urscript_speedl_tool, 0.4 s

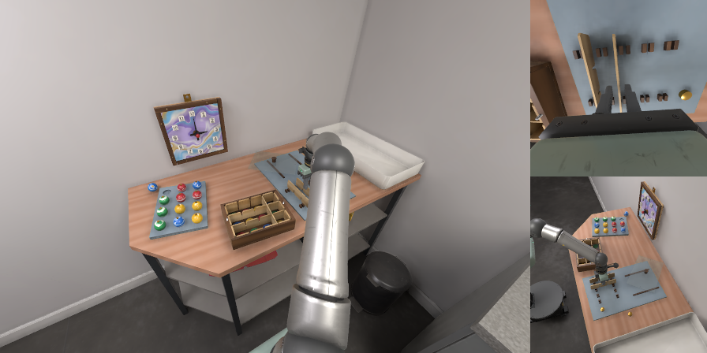R 203 635 735, 0 100 0, 88 0 48, 22. Camera 704, 0 62 78, 100 0 0

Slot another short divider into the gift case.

speedl(in_tool([-0.002, 0.000, 0.043, 0.00, 0.00, 0.00]), a=5)
rq_move(205)
